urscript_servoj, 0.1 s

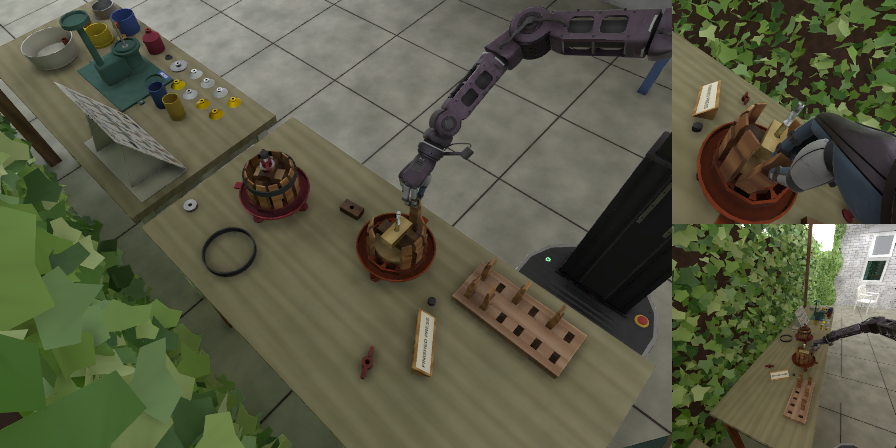R joints 39 76 -71 72 138 -13 -46, 487 -473 170, 21 15 -97, 98 -4 20, 3, tips 12 31 105, 20 47 106, 5 48 105, -8 35 47, -18 36 43. Torso joints 806. Base. Camera 1051 -107 1082, -35 -43 -83, -70 71 -7
servoj([0.6767, 1.3252, -1.2361, 1.2543, 2.4092, -0.2255, -0.7977])
rq_move(244)
set_thumb([0.012, 0.031, 0.105])
set_index([0.020, 0.047, 0.106])
set_middle([0.005, 0.048, 0.105])
set_ring([-0.008, 0.035, 0.047])
set_little([-0.018, 0.036, 0.043])
set_torso([0.806])
set_base([0.000, 0.000, 0.0000])

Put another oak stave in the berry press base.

servoj([0.6804, 1.3137, -1.2469, 1.2419, 2.3998, -0.2174, -0.7812])
rq_move(255)
set_thumb([0.015, 0.048, 0.099])
set_index([0.018, 0.038, 0.103])
set_middle([0.004, 0.040, 0.101])
set_ring([-0.009, 0.034, 0.048])
set_little([-0.018, 0.036, 0.042])
